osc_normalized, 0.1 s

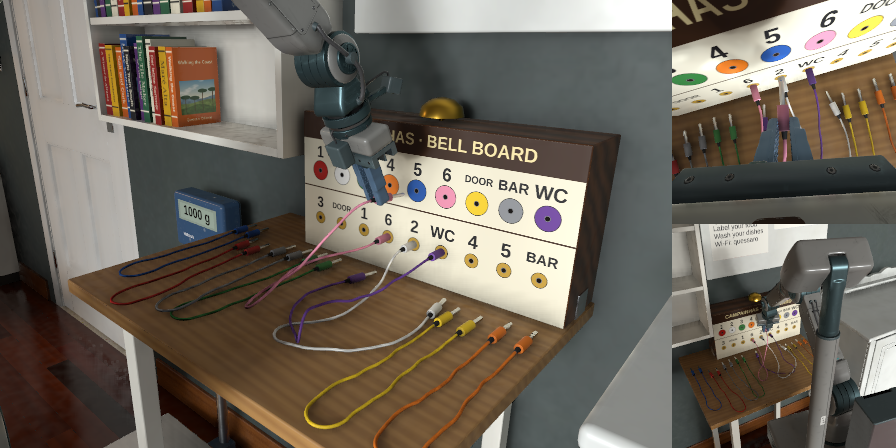R 708 57 169, 43 -1 -90, -2 -100 0, 13. Camera 160 -542 394, 58 75 -32, 79 -61 1

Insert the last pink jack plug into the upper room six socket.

[0.058, -0.101, 0.009, 0.003, 0.002, 0.095, 1.00]
